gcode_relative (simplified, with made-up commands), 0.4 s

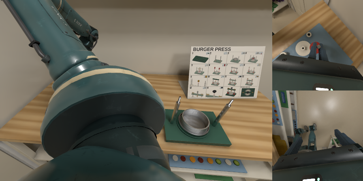R 307 -281 263, 0 0 -100, 0 -100 0, 110. L -90 635 186, -55 -14 -82, -25 97 0, 9. Base. Head 72 39. Camera 55 82 483, 23 74 -64, 95 -30 0

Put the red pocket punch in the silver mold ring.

T2 G91 G1 X89.8 Y17.8 Z0.4 A-0.1 B-0.1 C-16.9 S0.0
